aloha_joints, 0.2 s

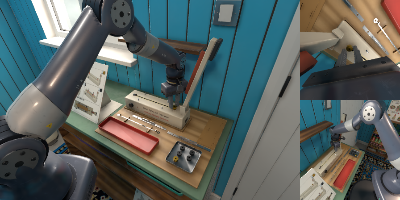R joints 43 59 64 0 57 111, 470 -389 103, 0 0 -100, -43 90 0, 24. Torso joints 584. Base. Camera -168 -311 600, 81 4 -59, 1 -100 -6
[0.758, 1.038, 1.109, -0.003, 0.993, 1.936, 0.22, 0.584, 0.000, 0.000, 0.000]

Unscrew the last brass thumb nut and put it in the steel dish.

[0.759, 1.042, 1.103, -0.004, 0.997, 2.223, 0.22, 0.584, 0.000, 0.000, 0.000]
